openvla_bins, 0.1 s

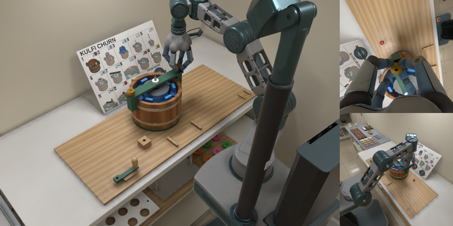R 33 -202 1437, 0 74 68, -39 62 -68, 24, tips 0 -22 157, 21 0 157, 0 21 157, -22 0 158. Base. Camera 1039, 0 -74 -68

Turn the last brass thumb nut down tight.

128 128 128 128 161 159 12 128 132 125 124 128 123 128 124 123 132 128 123 128 128 128
